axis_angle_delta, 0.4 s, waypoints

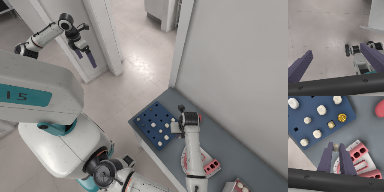R 398 -376 974, 0 0 -100, 62 -78 0, 17. L 400 330 1145, 0 0 -100, 0 -100 0, 128. Base. Camera 131 -388 1786, 37 35 -86, 62 -78 -5

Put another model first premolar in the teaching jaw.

right position: -5.2 -10.4 -1.3; rotation: -0.01 0.02 -1.00 21.6; gripper: 1.2
left position: 0.0 0.0 0.0; rotation: 0.94 -0.33 0.00 0.1
base: 0.0 0.0 0.0
